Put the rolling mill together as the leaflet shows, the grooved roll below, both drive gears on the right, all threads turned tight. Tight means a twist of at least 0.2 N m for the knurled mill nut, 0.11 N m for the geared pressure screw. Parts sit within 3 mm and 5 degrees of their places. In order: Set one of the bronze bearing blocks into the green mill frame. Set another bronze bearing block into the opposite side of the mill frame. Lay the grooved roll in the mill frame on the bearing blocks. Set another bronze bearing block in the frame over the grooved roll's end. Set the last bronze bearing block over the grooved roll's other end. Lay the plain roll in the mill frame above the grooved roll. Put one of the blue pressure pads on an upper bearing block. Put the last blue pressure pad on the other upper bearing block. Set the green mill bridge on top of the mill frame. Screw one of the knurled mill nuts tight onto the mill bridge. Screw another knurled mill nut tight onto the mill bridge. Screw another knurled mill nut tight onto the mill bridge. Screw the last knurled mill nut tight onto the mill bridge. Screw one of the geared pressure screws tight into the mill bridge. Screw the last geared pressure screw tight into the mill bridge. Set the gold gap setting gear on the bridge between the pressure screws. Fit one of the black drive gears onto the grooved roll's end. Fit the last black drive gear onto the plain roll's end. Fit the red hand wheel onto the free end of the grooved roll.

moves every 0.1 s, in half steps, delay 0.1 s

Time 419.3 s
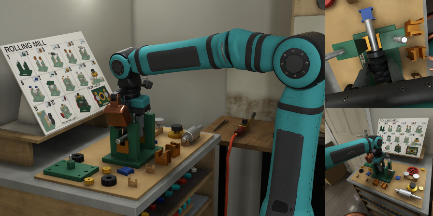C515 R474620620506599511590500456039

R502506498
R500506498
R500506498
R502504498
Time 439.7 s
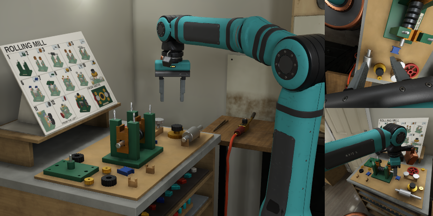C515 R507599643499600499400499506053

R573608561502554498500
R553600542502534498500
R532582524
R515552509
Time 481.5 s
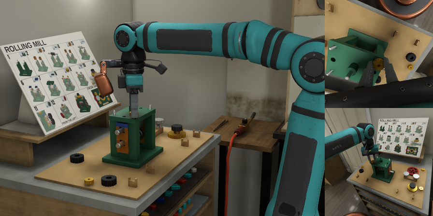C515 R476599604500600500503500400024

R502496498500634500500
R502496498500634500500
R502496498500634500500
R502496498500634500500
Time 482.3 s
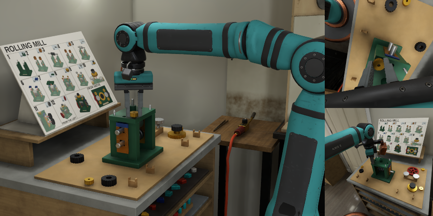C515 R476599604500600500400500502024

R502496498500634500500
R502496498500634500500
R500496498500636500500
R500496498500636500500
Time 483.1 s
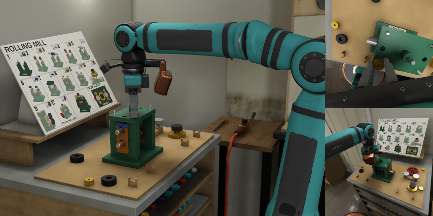C515 R476599604500600500507500600024

hold
hold
hold
R502498498500500500500
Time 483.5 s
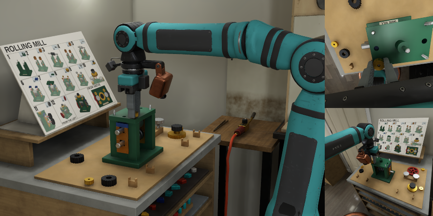C515 R476599604501600500538500592024

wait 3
R502498500500500500510
R502498500500500500509
R500496500500498502500
R500496498500466502500
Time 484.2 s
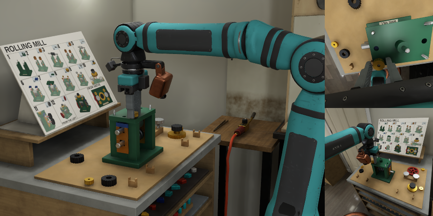C515 R476599604501600500539500592033

R502496498500422502500
R502498498500386500500
R502498500500370500500
R502498500500366500500
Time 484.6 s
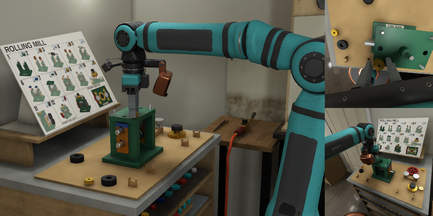C515 R476599604500600500503500600033

R502498500502366500500
R502498498502366500500
R502498498502366500500
R502498498500366500500
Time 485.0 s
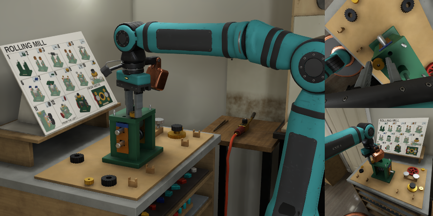C515 R476599604500600500430500572033

R502498498500366500500
R502498498500366500500
R502498500500366500500
R502498500500366500500
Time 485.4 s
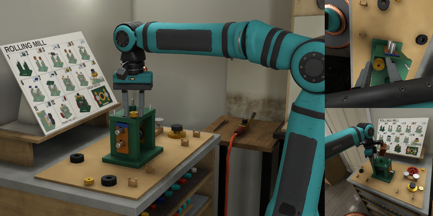C515 R476599604500600500400500499033

R502498500500366500500
R502498498500364502500
R502498498500364500500
R502498500500366500500
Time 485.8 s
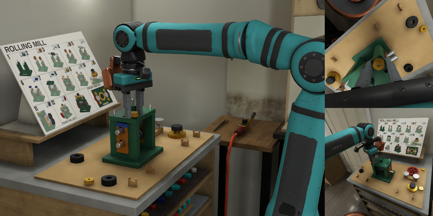C515 R476599604500600500432501427033

R502498500500366500500
R502498500498366500500
R502498498498366500500
R502498498500366500500
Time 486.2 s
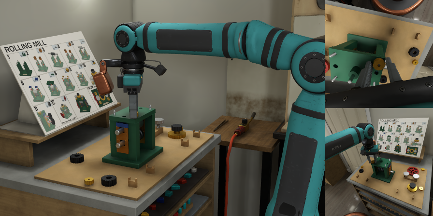C515 R476599604500600500506500400033

R502498500500366500500
R502498500500366500500
R500498500500366500500
R500498498500366500500
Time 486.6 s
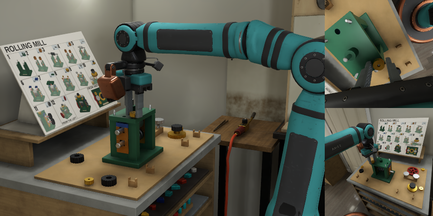C515 R476599604500600500577500436033

R502498498500364500500
R502498498500364500500
R502498500500366500500
R502498500500376500500
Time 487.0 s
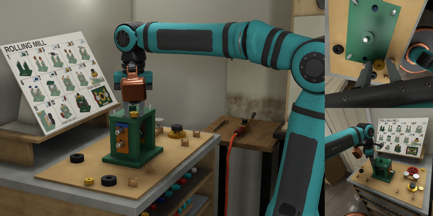C515 R476599604500600500599500512033

R502498500500416498500
R502498498500458498467
hold
R502498498
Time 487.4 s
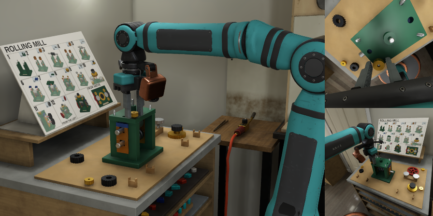C515 R476599604500600500577500564024

hold
R502498498500510500500
R502498498500550500500
R502498498500592500500
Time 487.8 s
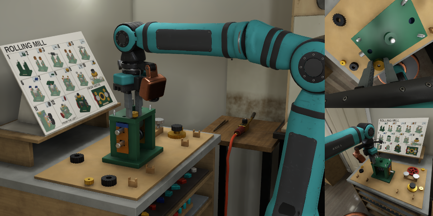C515 R476599604500600500577500563024

R502498498502622500500
R502498498502632500500
R502498498500634500500
R502498498500636502500
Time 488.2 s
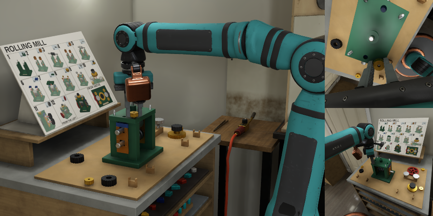C515 R476599604500600500600500496024

R502498498500634502500
R500498498500634502500
R500498498500634502500
R500498498500634502500
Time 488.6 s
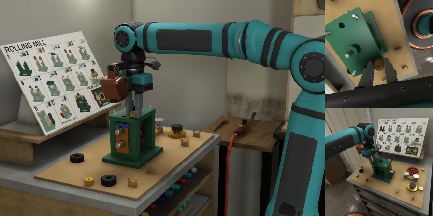C515 R476599604500600500566500425024

R500498498500634502500
R500498498500634500500
R500498500500636500500
R500498500502636500500
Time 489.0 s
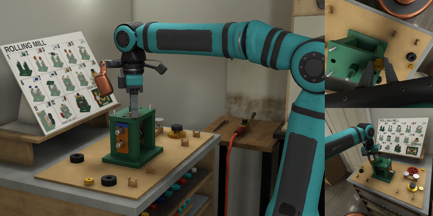C515 R476599604500600500501500400024

R500498500502636500500
R500498500502634500500
R500498500502634500500
R500498500502634500500
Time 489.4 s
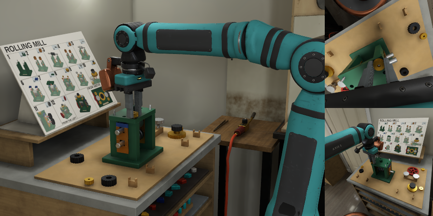C515 R476599604500600499428500431024

R500498500502634500500
R500498500502634500500
R502498500502634500500
R502498500502634500500
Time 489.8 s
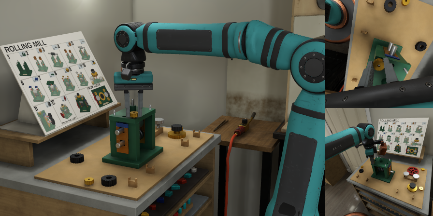C515 R476599604500600499400500504024

R502498500500634500500
R502496500500634500500
R502496500500636500500
R502496500500636500500
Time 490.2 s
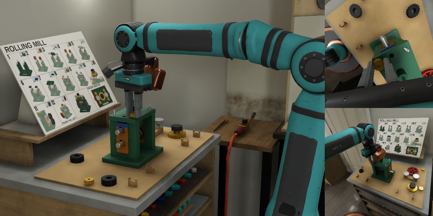C515 R476599604500600500434500575024

R502496500500636500500
R502496500500634500500
R502496500500610500500
R502496500500566500500
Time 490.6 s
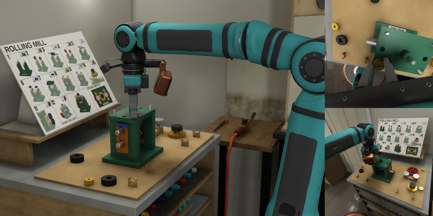C515 R476599604500600500510500600024

hold
R502496498500506500500
hold
hold
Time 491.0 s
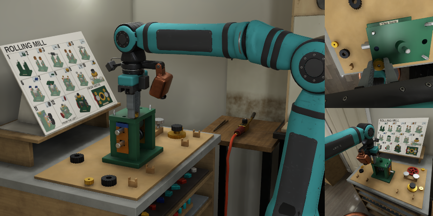C515 R476599604500600500538500593024

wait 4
R502494498
hold
hold
R502494498500500500510
R502494498500500500509
R502496498
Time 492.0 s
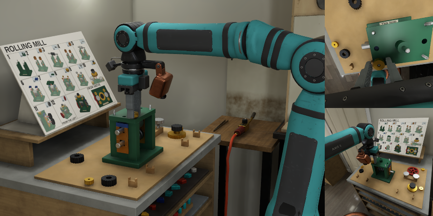C515 R476599604500600500538500592034

R502500498
R502500498500476500500
R502498498500432500500
R502498500500392500500
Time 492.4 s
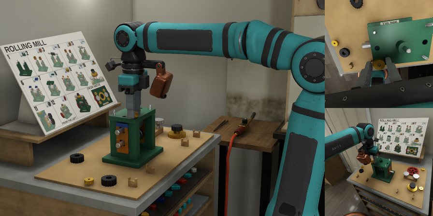C515 R476599604500600500532500595033

R502498500500372500500
R502498500500368500500
R502498498500366500500
R502498498500366500500
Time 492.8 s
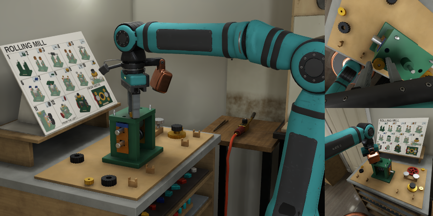C515 R476599604500600500450500586033

R502498498500364500500
R502498498500366500500
R502498498500366502500
R502498500500366502500
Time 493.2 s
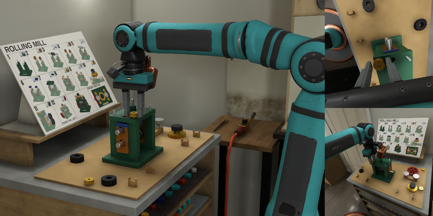C515 R476599604501600500405501533033

R502498500500366502500
R502498500502366500500
R502498498500366500500
R502498498500364500500
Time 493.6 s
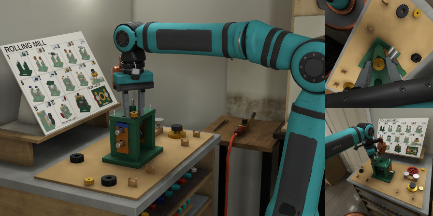C515 R476599604500600500411500454033

R502498500500364500500
R502498500500366502500
R502498500500366502500
R502498498500366500500
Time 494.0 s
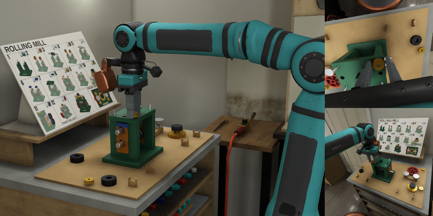C515 R476599604500600500472500404033

R502498498500366500500
R502498498500366500500
R502498500500366500500
R502498500500366500500
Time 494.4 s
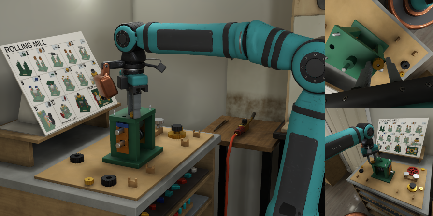C515 R476599604500600500550500414033

R502498500500366498500
R502498500500366498500
R500498498500366500500
R500498498500364500500
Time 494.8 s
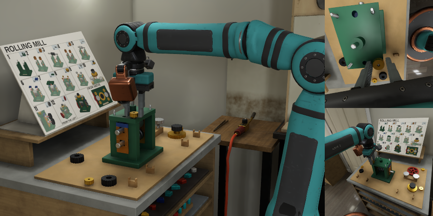C515 R476599604500600500597500477033

R502498498500364500500
R502498500500370500500
R502498500500406500500
R502498500500450500467
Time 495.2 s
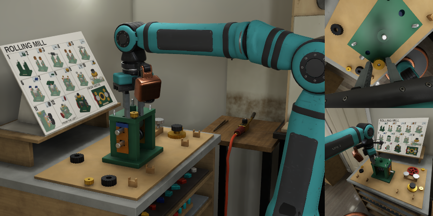C515 R476599604499600500581500559033

hold
R502498498
hold
R502498498500506500500
R502498498500542500500
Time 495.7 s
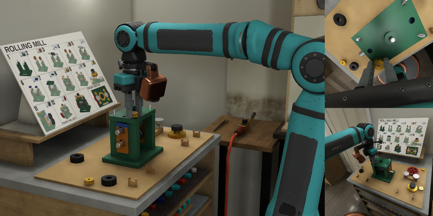C515 R476599604500600500577500564024

R502498498500586500500
R502498498500618500500
R502498498500630500500
R502498498500634500500
